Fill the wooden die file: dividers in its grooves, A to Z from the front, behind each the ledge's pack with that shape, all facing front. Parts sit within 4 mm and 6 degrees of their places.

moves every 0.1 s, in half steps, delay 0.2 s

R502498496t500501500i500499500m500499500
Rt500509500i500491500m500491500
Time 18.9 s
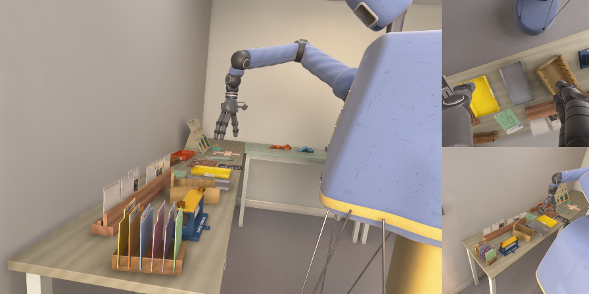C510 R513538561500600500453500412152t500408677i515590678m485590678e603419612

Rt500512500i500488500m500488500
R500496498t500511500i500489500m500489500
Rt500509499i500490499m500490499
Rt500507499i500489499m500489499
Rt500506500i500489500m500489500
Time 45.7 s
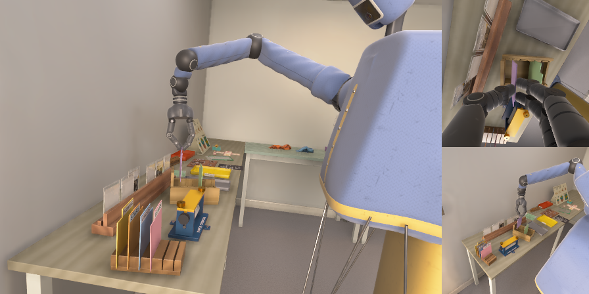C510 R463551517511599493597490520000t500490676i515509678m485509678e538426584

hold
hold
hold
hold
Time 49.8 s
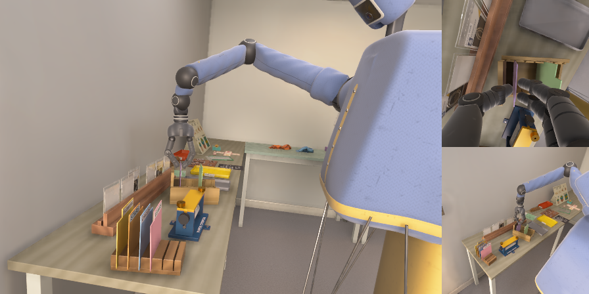C510 R464568514506600501598494519008t500484677i515514678m485514678e530433581

hold
R502480498
R502460496
R502442490
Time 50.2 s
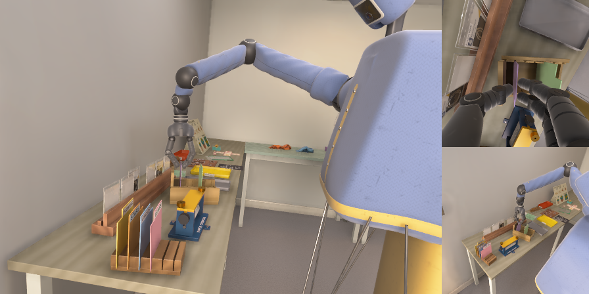C510 R464567514506600501598494519007t500484677i515514678m485514678e531433581

R502440476500502500500
R503458446
R504480416500504498500e467492455
R504494390500506498500e451500437
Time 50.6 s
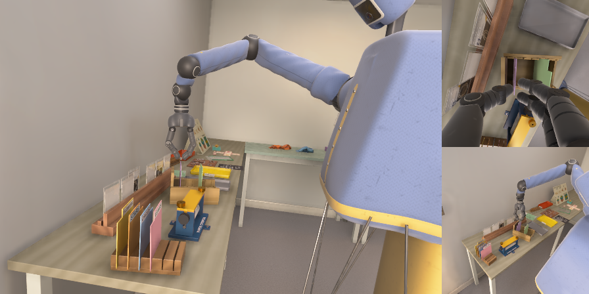C510 R464556509506600500598494518007t500485677i515514678m485514678e532427578

R503498374500506498500e445504427
R505498368500506498500
R507498366500506500500
R507498366500506500500
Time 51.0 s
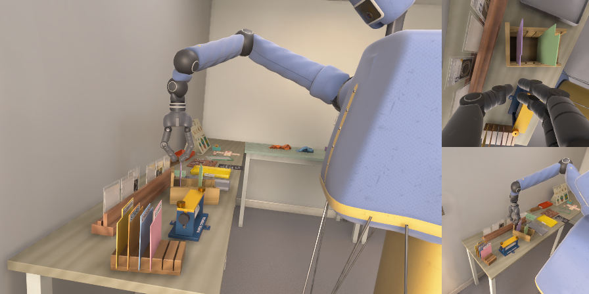C510 R465556480507600501599493513007t500485677i515514678m485514678e521427563

R507498368500506500500e452510411
R507496368500506498500e456506407
R507496366498506498500e458512405
R505498366498506500500
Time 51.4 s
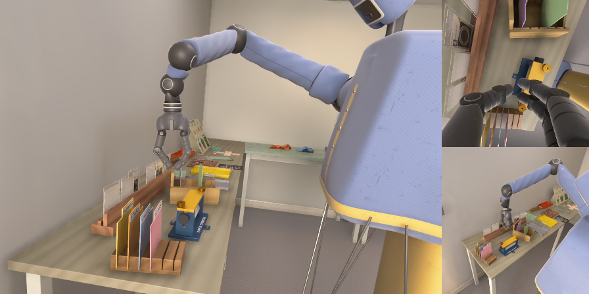C510 R466556455508600501599492509007t500485677i515514678m485514678e510428542

R507500366500506500500
R507498368500506500500
R505498370500506500500e474516394
R506500378498506500500e480514398
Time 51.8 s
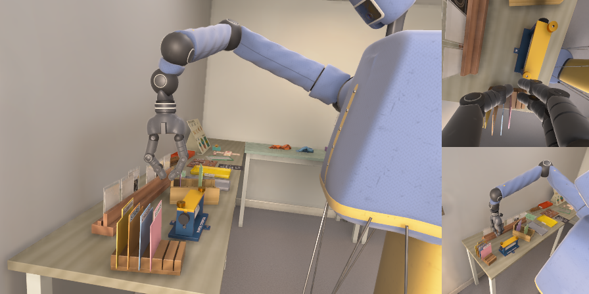C510 R467556427509600501600491504007t500485677i515514678m485514678e502431520

R506504392498504500500e482520410
R504518424498504500500e485528436
R503530454e487530460
R502524480e492522482
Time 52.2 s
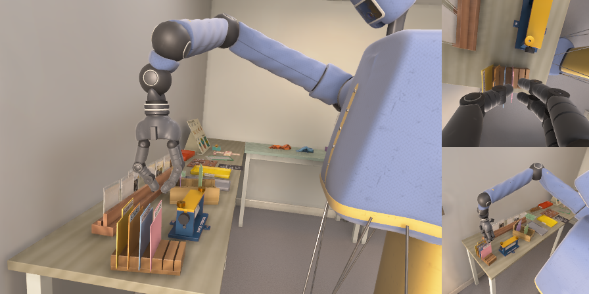C510 R468557404510600500600490501007t500485677i515514678m485514678e499434500

R502508494e494514496
hold
hold
R502498500500500500500
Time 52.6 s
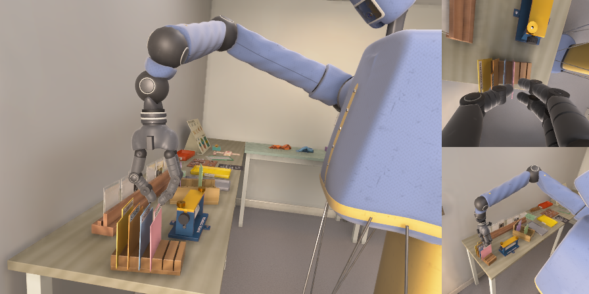C510 R468561401509600500600491500007t500485677i515514678m485514678e497437498

hold
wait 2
R502500500
R504500502
hold
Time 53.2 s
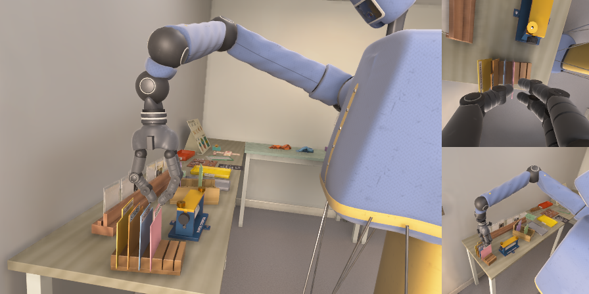C510 R468561402510600500600490500007t500485677i515514678m485514678e497437498

hold
hold
R502512498
R502526498
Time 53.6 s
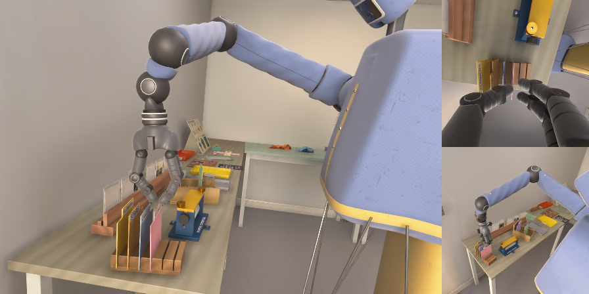C510 R468561402510600500600490500007t500485677i515514678m485514678e497437498

R504534500
R504530500
R504518500
hold
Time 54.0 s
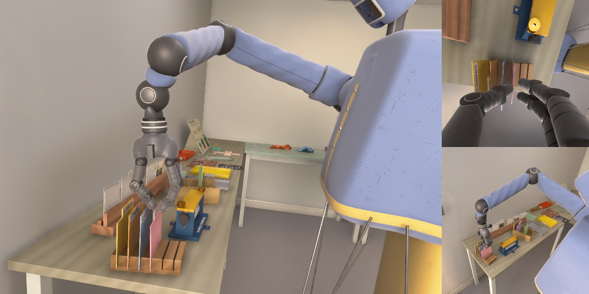C510 R468568402510600500600490500007t500485677i515514678m485514678e496442498

Rt500499500
hold
Rt500498500
Rt500504500i500496500m500496500
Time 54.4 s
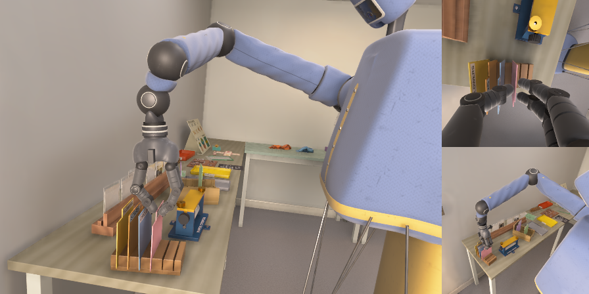C510 R468569402509600500600491500007t500485676i515514678m485514678e496442498

Rm500495500
Rt500505500i500495500m500495500
Rt500505500i500495500m500495500
Rt500502499i500499499m500498499
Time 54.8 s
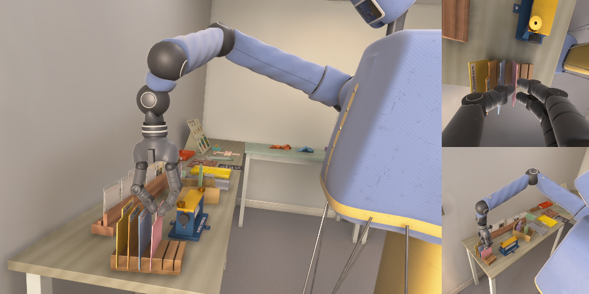C510 R468569402510600500600490500000t500488677i515511678m485511678e496442498

Rt500506497i500496498m500495498
Rt500510494i500493496m500492496
Rt500511494i500492496
Rt500511495i500491497m500491496
